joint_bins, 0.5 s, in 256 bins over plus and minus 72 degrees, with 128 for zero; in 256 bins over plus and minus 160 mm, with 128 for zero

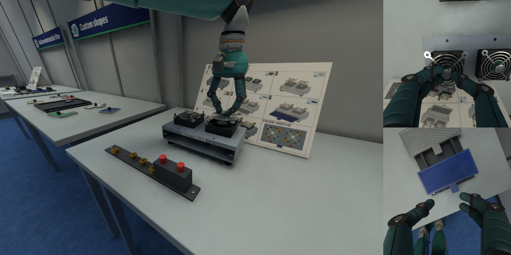R joints 64 101 -45 137 -92 80 -11, 367 -337 194, 25 -9 -96, -36 -93 -1, 47, tips 0 -33 145, 12 31 146, -12 31 146. L joints 98 51 -81 83 -84 83 138, 542 157 141, 1 0 -100, 7 100 0, 12, tips 0 15 145, 12 -15 146, -12 -13 146. Torso joints 467. Base. Head 32 25. Camera 186 49 249, 77 48 -42, 53 -85 0

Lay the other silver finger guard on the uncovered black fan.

128 128 128 128 128 128 128 97 128 128 128 128 128 128 128 128 128 127 128 128 127 127 127 130 0 128 128 128 128 128 128 128 128 128 128 128 128 128 128 128
